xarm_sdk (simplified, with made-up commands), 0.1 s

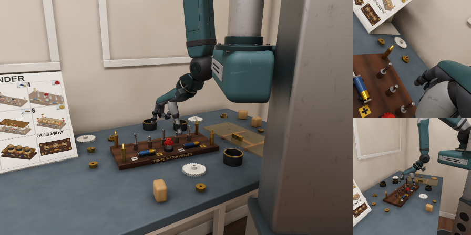R 295 325 104, 4 5 -100, 62 78 7, 71, tips 15 -12 123, 15 105 124, 6 44 75. Base. Camera -489 266 385, 95 3 -31, 3 -100 1
arm.set_servo_cartesian([294.7, 324.6, 103.9, 176.2, -0.3, 141.5])
arm.set_gripper_position(631)
arm.move_thumb(15.0, -11.6, 123.2)
arm.move_index(15.3, 105.4, 123.8)
arm.move_middle(5.8, 43.9, 75.3)
base.move(0.0, 0.0, 0.0)

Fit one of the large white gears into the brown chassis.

arm.set_servo_cartesian([299.9, 335.5, 102.3, 176.3, -0.3, 142.0])
arm.set_gripper_position(477)
arm.move_thumb(15.0, -0.5, 124.2)
arm.move_index(15.3, 88.9, 123.3)
arm.move_middle(6.3, 43.4, 73.9)
base.move(-0.2, 0.0, 0.0)
